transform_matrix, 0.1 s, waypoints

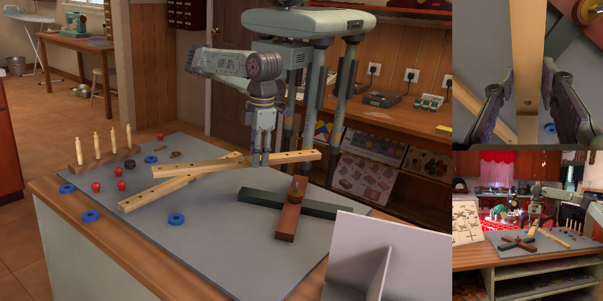R 649 327 130, -1 0 -100, 45 89 0, 34. Base. Camera 1354 914 556, -64 -65 -41, -72 69 4
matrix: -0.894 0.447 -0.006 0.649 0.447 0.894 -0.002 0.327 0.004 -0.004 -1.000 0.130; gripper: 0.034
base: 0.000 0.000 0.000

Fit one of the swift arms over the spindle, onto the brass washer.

matrix: -0.848 0.530 -0.001 0.640 0.530 0.848 0.000 0.351 0.001 0.000 -1.000 0.138; gripper: 0.000
base: 0.000 0.000 -0.001
